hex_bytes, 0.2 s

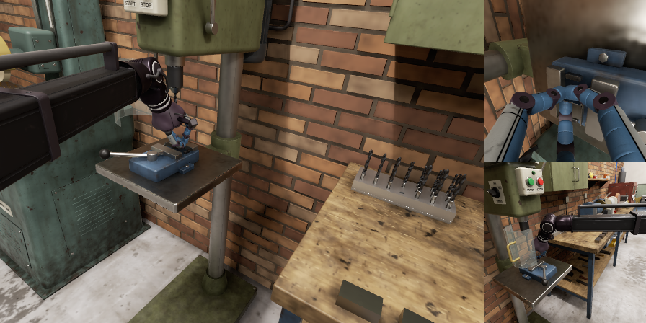R -146 340 767, 27 84 47, -81 46 -37, 0, tips 0 -6 145, 5 3 146, -7 4 147. Camera 436, 4 45 89, 100 -10 0

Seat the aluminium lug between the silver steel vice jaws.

80F81F8087DC81F7F9C56800800800800800800800800800
